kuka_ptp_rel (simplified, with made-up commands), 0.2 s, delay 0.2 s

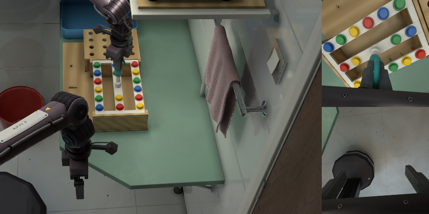R joints 140 61 -134 117 -82 20 139, 419 -309 1062, 0 0 -100, 0 -100 0, 110. L joints 108 34 -127 82 -65 18 -76, 557 245 941, 0 0 -100, 55 83 0, 6. Torso joints 759. Base. Camera 446 -1114 2317, 14 64 -76, 99 -10 9

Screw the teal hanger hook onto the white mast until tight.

L: PTP_REL {A1 0.24, A2 -0.13, A3 -0.53, A4 0.03, A5 0.45, A6 0.22, A7 -23.18}
L: GRIP(0.0)
